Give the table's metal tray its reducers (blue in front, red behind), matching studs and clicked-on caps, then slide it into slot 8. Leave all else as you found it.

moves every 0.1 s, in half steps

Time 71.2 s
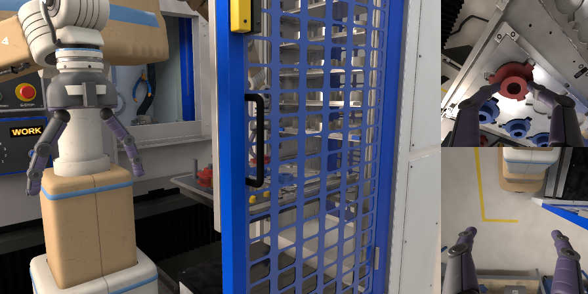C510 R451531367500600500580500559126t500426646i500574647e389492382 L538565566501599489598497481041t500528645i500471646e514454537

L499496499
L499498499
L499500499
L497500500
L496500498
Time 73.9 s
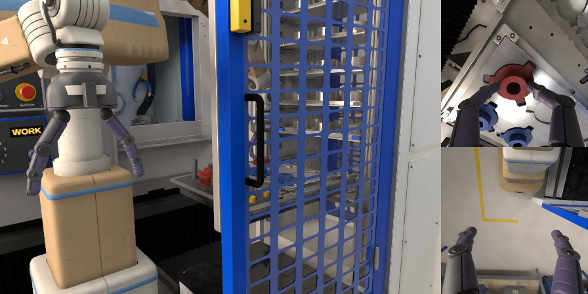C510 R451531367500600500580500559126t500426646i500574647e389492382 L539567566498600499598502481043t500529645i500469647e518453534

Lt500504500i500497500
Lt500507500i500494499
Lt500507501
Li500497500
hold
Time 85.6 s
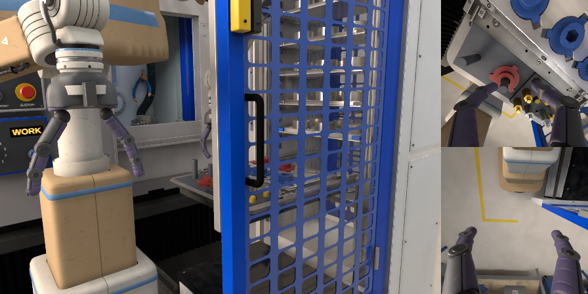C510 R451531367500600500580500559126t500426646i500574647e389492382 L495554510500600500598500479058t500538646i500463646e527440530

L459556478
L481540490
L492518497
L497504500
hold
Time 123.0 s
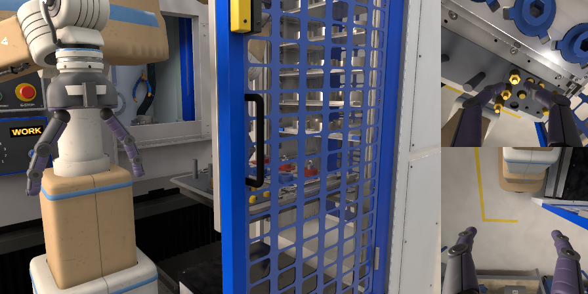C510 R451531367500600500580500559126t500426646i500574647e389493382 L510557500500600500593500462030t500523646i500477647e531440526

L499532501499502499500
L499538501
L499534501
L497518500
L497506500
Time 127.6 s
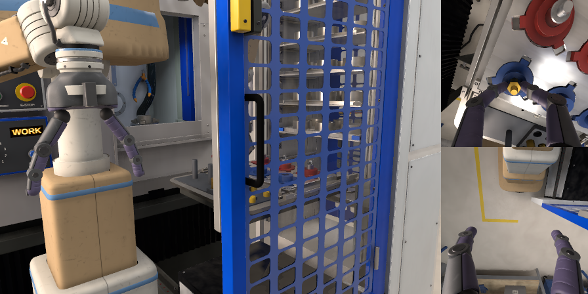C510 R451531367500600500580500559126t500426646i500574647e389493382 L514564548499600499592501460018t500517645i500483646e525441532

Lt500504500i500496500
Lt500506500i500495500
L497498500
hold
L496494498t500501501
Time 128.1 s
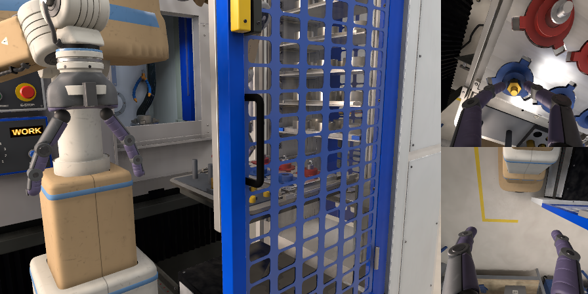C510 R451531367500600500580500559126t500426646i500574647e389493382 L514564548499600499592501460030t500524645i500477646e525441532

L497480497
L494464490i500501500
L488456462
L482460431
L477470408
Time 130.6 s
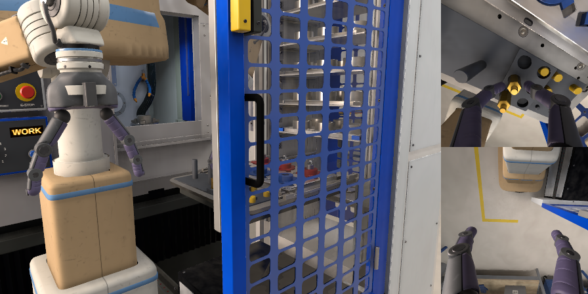C510 R451531367500600500580500559126t500426646i500574647e389493382 L502565494500600500592500462031t500524646i500477646e525453528

Lt500494500i500504500
hold
Lt500494500i500504500
Lt500495500i500505500
Lt500497500
Lt500498499i500501500
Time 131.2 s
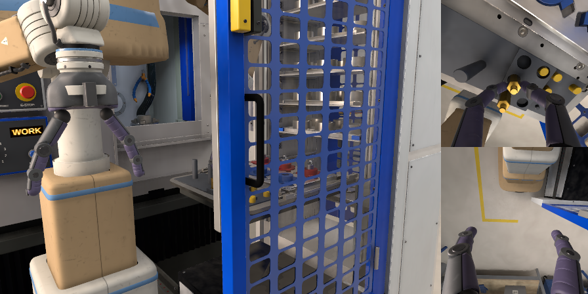C510 R451531367500600500580500559126t500426646i500574647e389493382 L502565494500600500592500462019t500517647i500481647e524453528

Lt500486494i500518492
Lt500476487i500533482
L497494503t500472485i500539477
L499480501t500472485i500540476
L500464503t500471483i500542472
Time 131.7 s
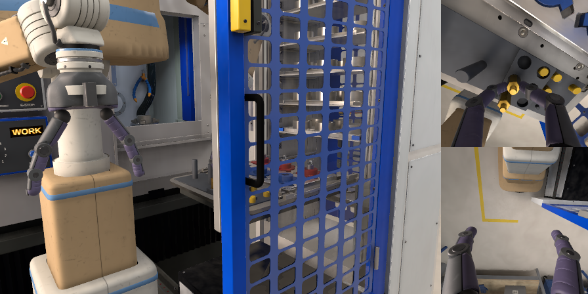C510 R451531367500600500580500559126t500426646i500574647e389493382 L502564494500600500592500462015t500514645i500482646e525452528

L512452516
L528450534i500542473
L549456555i500543472
L562468570
L569478575500502500500
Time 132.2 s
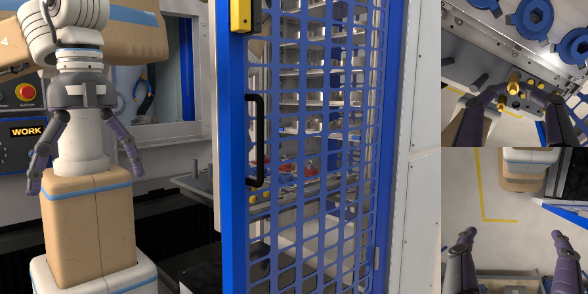C510 R451531367500600500580500559126t500426646i500574647e389493382 L511554504500600500592500462015t500514645i500483646e532435525

L570486577
L569492578
L566498575500502500500
L553504560
L533510540
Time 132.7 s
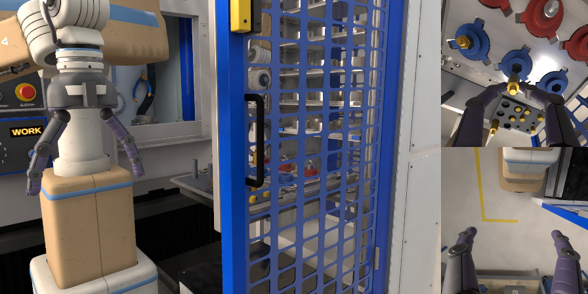C510 R451531367500600500580500559126t500426646i500574647e389493382 L529554522499600500592501460015t500514645i500483646e535427522

L514508519t500471483i500544471
L504502507
hold
hold
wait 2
L497502500
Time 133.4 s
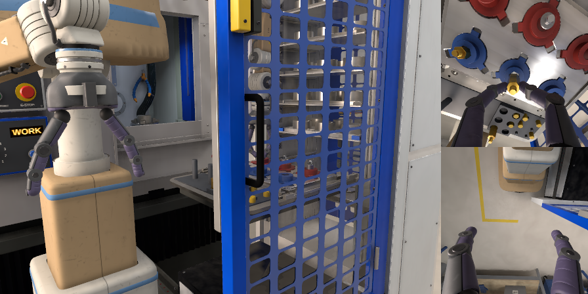C510 R451531367500600500580500559126t500426646i500574647e389493382 L531555525500600500592500460015t500514645i500483646e534428523

L500510500500498503500
L500512500
L497510500
L496504501
hold
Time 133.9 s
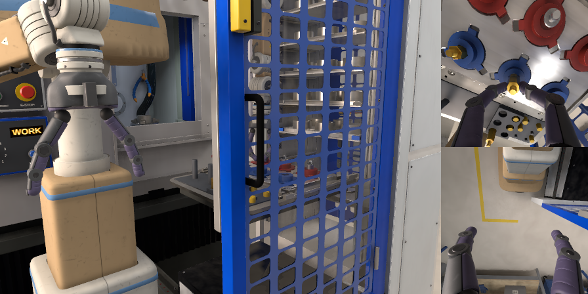C510 R451531367500600500580500559126t500426646i500574647e389493382 L531558525498600500592502461015t500514645i500483646e533432524

hold
hold
L497510500
L497522500
L497524500500502500500
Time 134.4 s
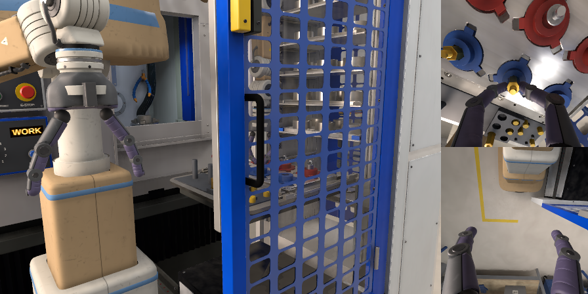C510 R451531367500600500580500559126t500426646i500574647e389493382 L532562525498600500592502461015t500514645i500483646e532434525

L497516500t500478489i500535481
L497508500t500492497i500513495
Lt500501500i500499500
Lt500503500i500497500
Lt500504500i500496500
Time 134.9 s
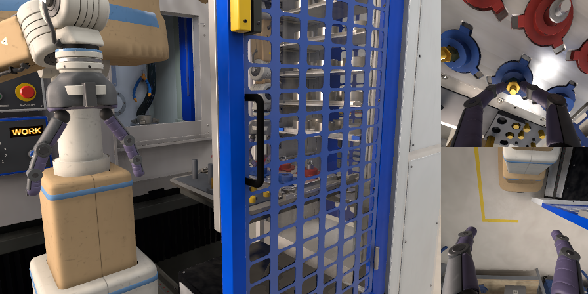C510 R451531367500600500580500559126t500426646i500574647e389493382 L532564525498600500592502460021t500517645i500480646e531437526

Lt500508500i500495500
hold
Li500498500
L496492501t500501500
L493476498t500494499i500508498
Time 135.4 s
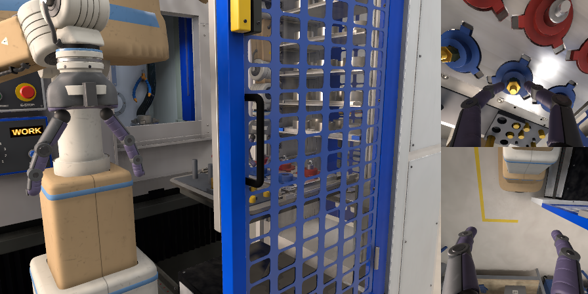C510 R451531367500600500580500559126t500426646i500574647e389493382 L531563525498600500592502460032t500524645i500476646e531437526

L486458491t500500501i500501500
L461452465t500491497i500514496
L437458438t500502501i500498502
L420470424499498499500i500496502
L416482420i500493502
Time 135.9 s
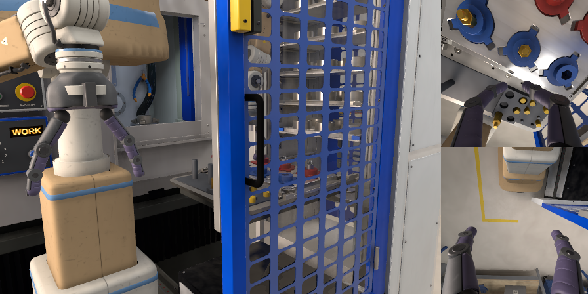C510 R451531367500600500580500559126t500426646i500574647e389493382 L521554514499600500592501460025t500522646i500480646e534430523

L414490418
L414496418500500500500
L414502418
L415506423500498500500
L433512436499498499500
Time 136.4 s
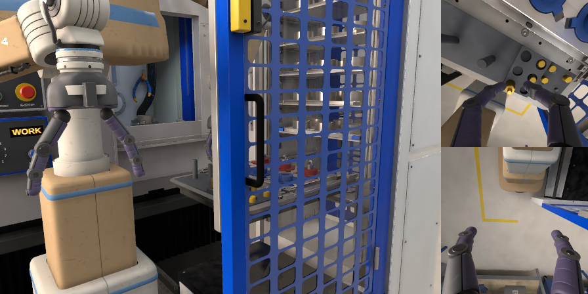C510 R451531367500600500580500559126t500426646i500574647e389493382 L497555492499600500592501462029t500523646i500477647e528445527

L453518456
L474514477
hold
hold
hold
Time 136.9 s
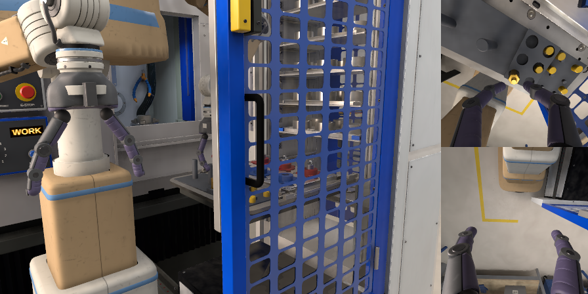C510 R451531367500600500580500559126t500426646i500574647e389493382 L494557487500600500592500462029t500523646i500477647e524455527

L496516501
L496532501
L496538501
L497532500
L497518500
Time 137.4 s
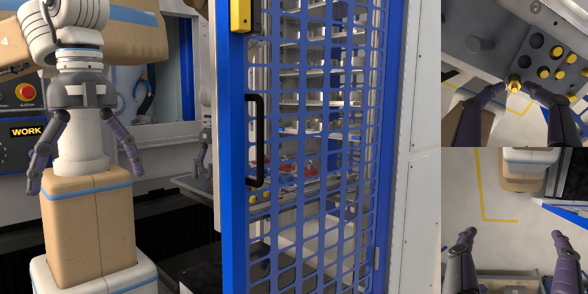C510 R451531367500600500580500559126t500426646i500574647e389493382 L493565488500600500592500462029t500523646i500477647e521460527

L499506501
hold
Lt500494500i500505500
L497496500
Lt500494500i500505500
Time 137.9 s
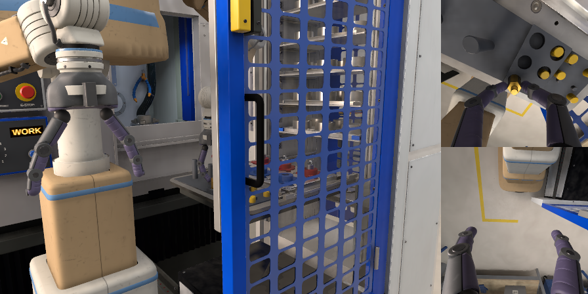C510 R451531367500600500580500559126t500426646i500574647e389493382 L493565488500600500592500462021t500518646i500481647e521460528

Lt500496500i500505500
Lt500488495i500518493
Lt500476487i500534481
L497494500t500472484i500539476
L497478500t500476487i500536479
L501460501
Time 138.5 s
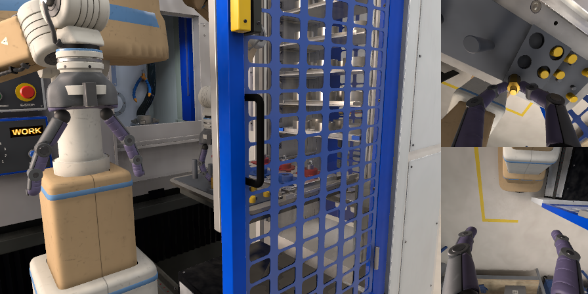C510 R451531367500600500580500559126t500426646i500574647e389493382 L493564487500600500592500462015t500515645i500483646e521460527

L521444508
L543436513
L573444519
L595456526500502500500
L607470531
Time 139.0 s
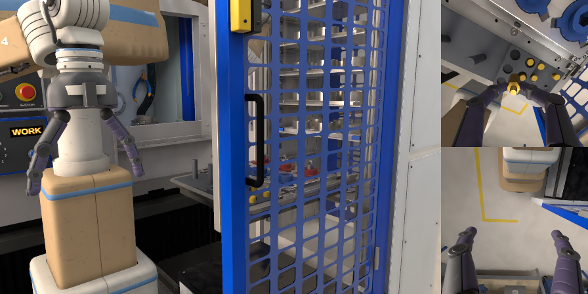C510 R451531367500600500580500559126t500426646i500574647e389493382 L508551491500600500592500461015t500515645i500483646e531441525

L607480531
L612488530
L609494529
L607504531501502499500
L600512529
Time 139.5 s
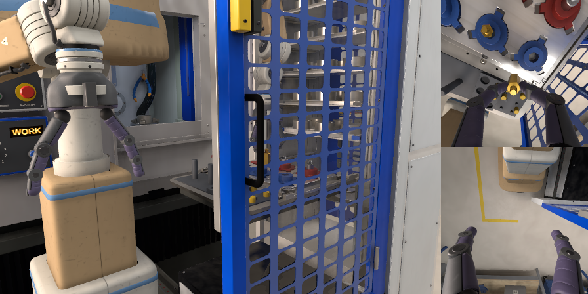C510 R451531367500600500580500559126t500426646i500574647e389493382 L536550499500600500592500460015t500515645i500483646e535428522

L577522520
L550528514
L521520508
hold
hold
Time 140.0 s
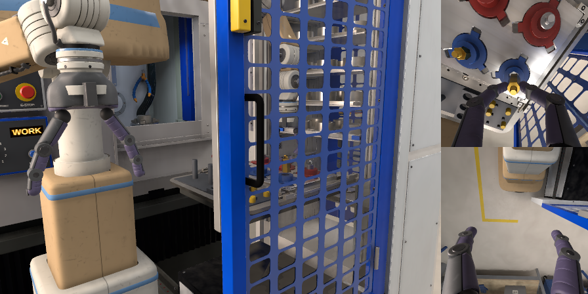C510 R451531367500600500580500559126t500426646i500574647e389493382 L549555502500600500592500460015t500515645i500483646e534435523

hold
Li500537478
L497496500
L499500501499500501500
L500506503498500504500
L497510503500500506500
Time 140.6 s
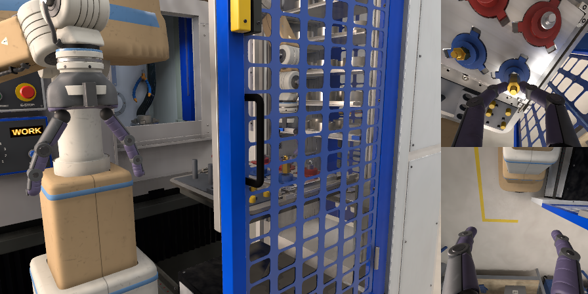C510 R451531367500600500580500559126t500426646i500574647e389493382 L549556502499600500592501460015t500515645i500483646e533436523

L499510501
L497508500
hold
hold
hold
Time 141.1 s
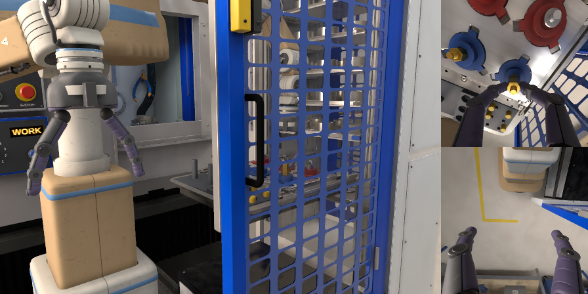C510 R451531367500600500580500559126t500426646i500574647e389493382 L549559502497600500592503460015t500515645i500483646e533440523

L497508500500498500500
L497520500
L497522500
L497518500t500482492i500529485
Lt500494497i500511496
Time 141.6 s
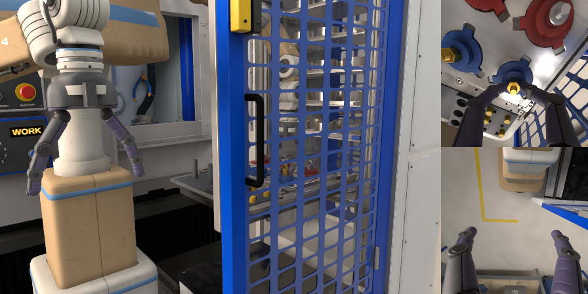C510 R451531367500600500580500559126t500426646i500574647e389493382 L549563502497600500592503461015t500515645i500483646e531445523

L496500501t500501500i500499500
Lt500503500i500497500
Lt500504500i500495500
Lt500507500i500494500
Lt500507500i500496500
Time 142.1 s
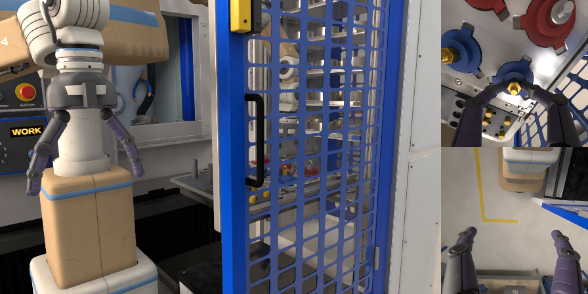C510 R451531367500600500580500559126t500426646i500574647e389493382 L548564502497600500592503461026t500521645i500478646e531446523

Lt500506500
L497494500t500502500
L497478500t500499500
L495460494t500496500i500503500
L475458469
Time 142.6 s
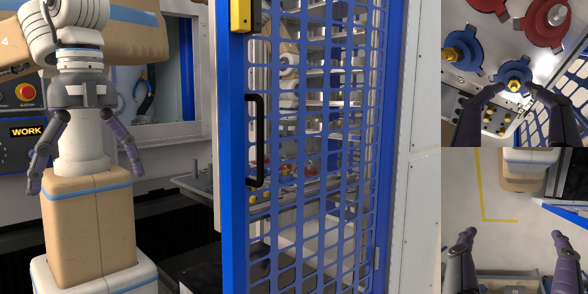C510 R451531367500600500580500559126t500426646i500574647e389493382 L549561502497600500592503461032t500525645i500476646e532442523

L455470441500500497500t500497499i500507498
L444488421t500487496i500521492
L440504414t500496499i500507498
L441520416500500497500t500489497i500514495
L445530423t500507503i500488505
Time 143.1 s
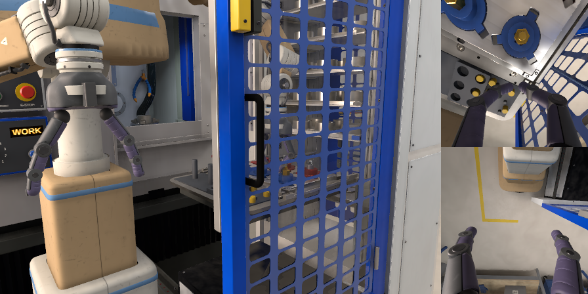C510 R451531367500600500580500559126t500426646i500574647e389493382 L536559483499600500592501461006t500514643i500491642e531449521

L458538444
L471538464i500487504
L487522485
L495506497
hold
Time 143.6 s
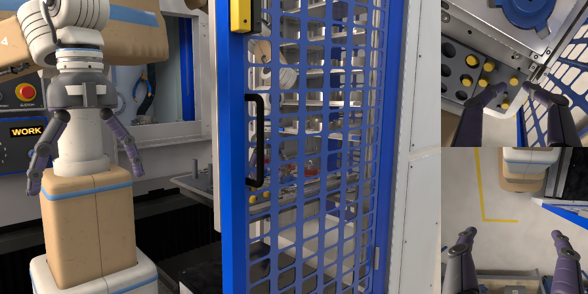C510 R451531367500600500580500559126t500426646i500574647e389493382 L530566474500600500592500461026t500521646i500479647e528461517

hold
L497508500
L497520500
L497526500
L497520500
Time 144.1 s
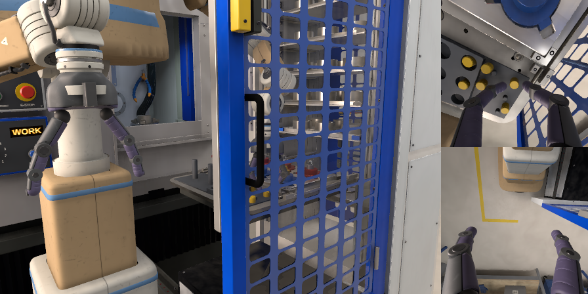C510 R451531367500600500580500559126t500426646i500574647e389493382 L530570474499600500592501461026t500522646i500479647e527464517

L497510500
hold
hold
Lt500495500i500505500
hold
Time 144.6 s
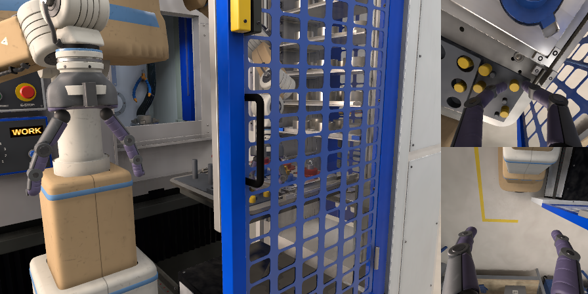C510 R451531367500600500580500559126t500426646i500574647e389493382 L530572474500600500592500461021t500519646i500481647e526465516

Lt500495500i500505500
Lt500495500i500505500
Lt500493498i500510497
Lt500481491i500528486
L499494501t500471483i500541473
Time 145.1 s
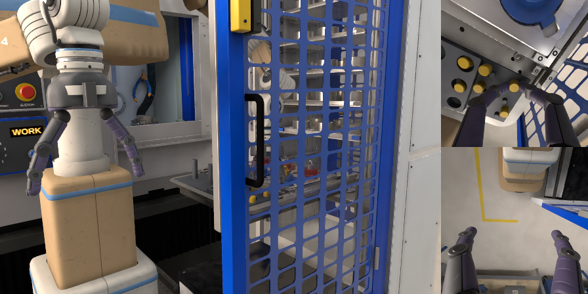C510 R451531367500600500580500559126t500426646i500574647e389493382 L530572474500600500592500461011t500514646i500486646e526465516

L497480503t500474485i500538476
L498462507t500474486
L501448534i500538476
L505444563t500474485i500539475
L504448590
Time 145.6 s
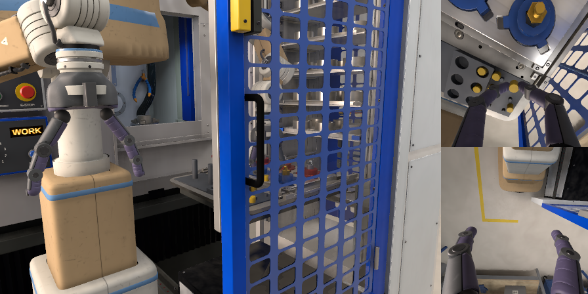C510 R451531367500600500580500559126t500426646i500574647e389493382 L531562483500600500592500461011t500513645i500486646e529454521

L505460600
L506466607500502500500t500476487i500536478
L506472607t500481491i500530484
L506476607t500488495i500522490
L507478611t500487495
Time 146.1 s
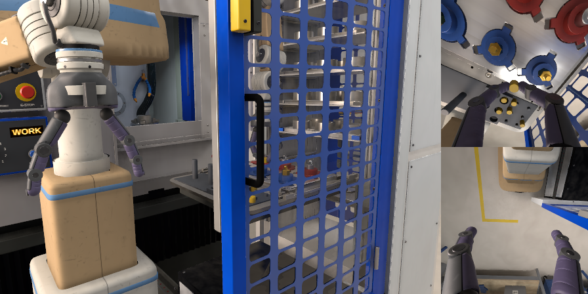C510 R451531367500600500580500559126t500426646i500574647e389493382 L533555510500600500592501460012t500514645i500486646e534431523

L507480611t500488495i500520491
L507482611
L507486611i500519492
L507488611
L506490609
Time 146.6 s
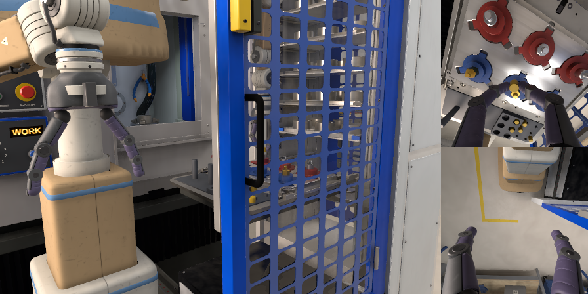C510 R451531367500600500580500559126t500426646i500574647e389493382 L536551538499600500592501460012t500514646i500486646e535426522

L506492609
L505496611
L505498605
L503504582i500520491
L501510558t500486494i500521490
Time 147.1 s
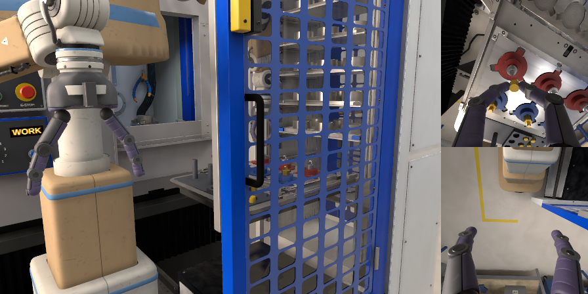C510 R451531367500600500580500559126t500426646i500574647e389493382 L538552563499600500592501460012t500514646i500486646e529435529

L500508530t500484493i500523489
hold
hold
Lt500485493
Lt500487495i500519492
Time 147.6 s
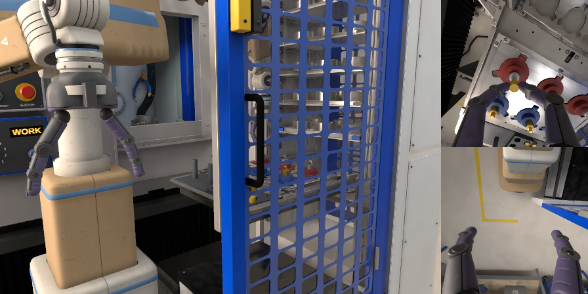C510 R451531367500600500580500559126t500426646i500574647e389493382 L538553566500600500592500460012t500514646i500486646e527438531

Lt500489496i500517493
L497502500
L499512501
L499518501
L499516501
